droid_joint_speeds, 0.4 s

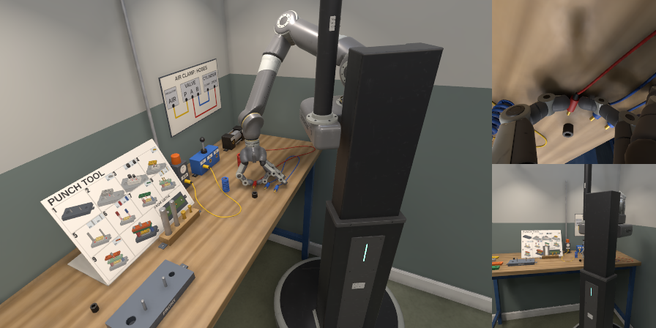R joints -24 70 40 122 -93 35 -151, 180 355 3, -19 -1 -98, 2 -100 0, 12, tips 0 -19 157, 30 126 155, 0 17 159, -30 124 157. Torso joints 959. Base. Camera -840 387 693, 87 0 -50, -3 -100 -6

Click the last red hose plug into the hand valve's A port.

[0.00, 0.00, 0.00, 0.00, 0.00, 0.00, 0.00, 1.00, 0.000, 0.045, -0.033, 0.000, -0.011, 0.009, 0.000, -0.072, -0.054, 0.000, -0.025, 0.022, 0.000, 0.000, 0.000, 0.000]
